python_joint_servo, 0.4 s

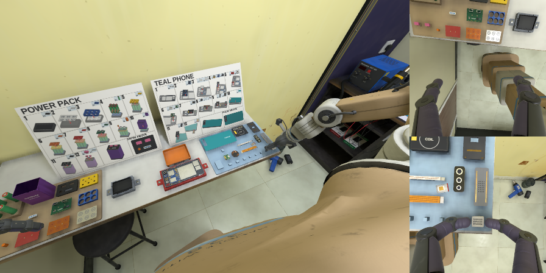R joints 76 86 -120 102 -27 -16 -163, 305 -538 14, 34 -5 -94, -14 -99 0, 22, tips 0 -20 130, 0 19 131. L joints 131 43 -129 124 -67 19 -105, 329 307 236, 0 0 -100, 0 -100 0, 126, tips 0 75 146, 0 -74 147. Torso joints 553. Base. Head -30 50. Camera 84 -41 619, 55 -33 -77, -51 -86 0
right.servo_j([1.332, 1.500, -2.097, 1.788, -0.470, -0.282, -2.849])
right.gripper.move(0.022)
right.move_thumb(0.000, -0.020, 0.130)
right.move_index(0.000, 0.019, 0.131)
left.servo_j([2.295, 0.757, -2.244, 2.166, -1.172, 0.332, -1.838])
left.gripper.move(0.126)
left.move_thumb(0.000, 0.075, 0.146)
left.move_index(0.000, -0.074, 0.147)
torso.move(0.553)
base.move(0.000, 0.000, 0.000)
head.move(-0.531, 0.868)

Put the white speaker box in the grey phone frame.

right.servo_j([1.332, 1.502, -2.097, 1.789, -0.470, -0.283, -2.850])
right.gripper.move(0.011)
right.move_thumb(0.000, -0.014, 0.130)
right.move_index(0.000, 0.014, 0.131)
